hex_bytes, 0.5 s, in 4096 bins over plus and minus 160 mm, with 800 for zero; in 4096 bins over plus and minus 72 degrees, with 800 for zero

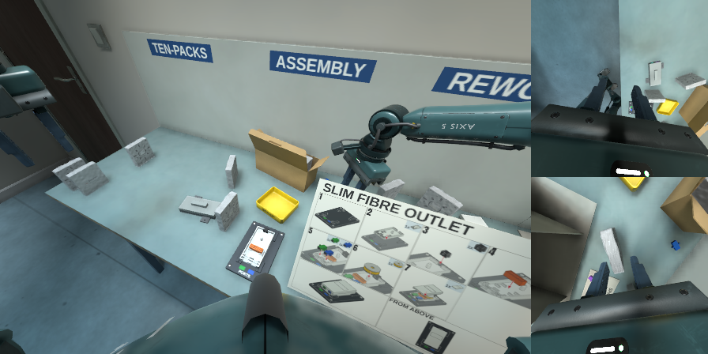R 238 401 379, -10 99 0, -21 -2 98, 39. L -382 197 279, 1 100 1, 64 -1 77, 45. Base. Head 0 43. Camera 523, 0 68 73, 100 0 0

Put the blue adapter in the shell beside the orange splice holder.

6F4B7983A6DD8A3A90A6580080080080080080097C800800800800800
